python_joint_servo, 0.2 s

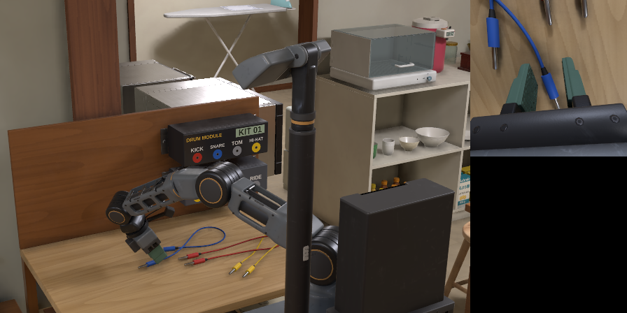R joints -31 61 57 -26 81 131, 577 210 34, -2 -52 -86, -100 3 0, 34. Torso joints 438. Base. Camera -1196 964 987, 82 -47 -33, -49 -87 0
arm.servo_j([-0.533, 1.062, 1.003, -0.457, 1.409, 2.285])
arm.gripper.move(0.034)
torso.move(0.438)
base.move(0.000, 0.000, 0.000)

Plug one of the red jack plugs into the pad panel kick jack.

arm.servo_j([-0.524, 0.899, 1.262, -0.537, 1.181, 2.087])
